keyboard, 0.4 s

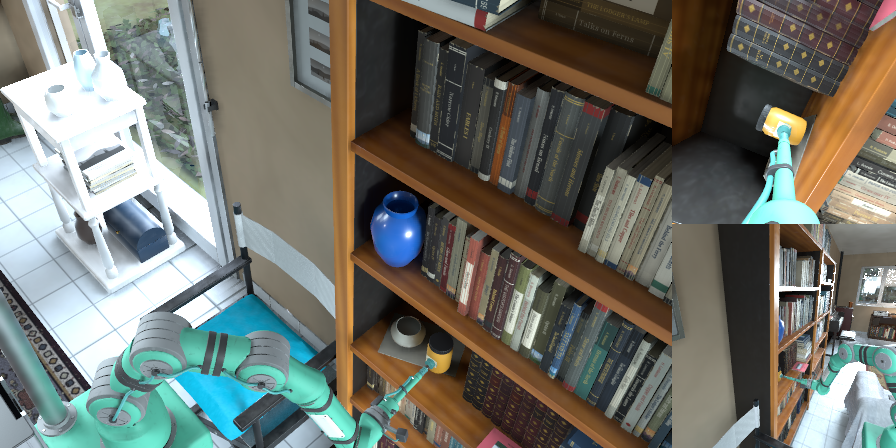R 234 1417 983, 68 -2 73, 41 84 -36, 0. Camera 2264, -1 68 73, 100 1 0

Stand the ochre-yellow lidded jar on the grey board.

> d19 w46
